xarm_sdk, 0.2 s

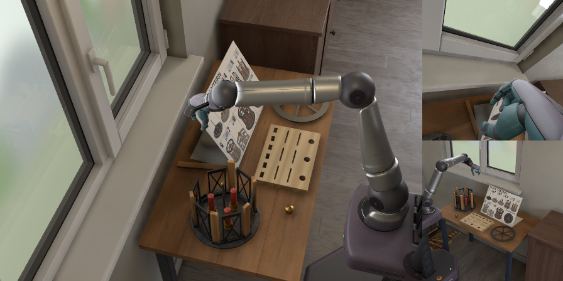R 661 -77 378, 6 5 -100, 75 -66 1, 22, tips 15 21 124, 15 72 125, 7 44 74, -10 40 66, -21 39 59. Base. Camera 245 973 1631, 22 -60 -77, -96 -28 -5
arm.set_servo_cartesian([661.4, -77.0, 377.5, 179.1, -4.5, 48.9])
arm.set_gripper_position(196)
arm.move_thumb(15.2, 21.1, 124.5)
arm.move_index(15.2, 72.4, 125.4)
arm.move_middle(6.7, 44.0, 73.7)
arm.move_ring(-9.6, 39.9, 66.2)
arm.move_little(-21.4, 38.9, 59.1)
base.move(0.0, 0.0, 0.0)

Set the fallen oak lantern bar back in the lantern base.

arm.set_servo_cartesian([660.3, -76.4, 378.5, 179.0, -4.6, 48.9])
arm.set_gripper_position(195)
arm.move_thumb(15.4, 21.3, 124.5)
arm.move_index(15.2, 72.2, 125.5)
arm.move_middle(6.7, 44.0, 73.8)
arm.move_ring(-9.6, 40.2, 65.6)
arm.move_little(-21.2, 38.9, 59.1)
base.move(29.3, 14.4, 0.0)
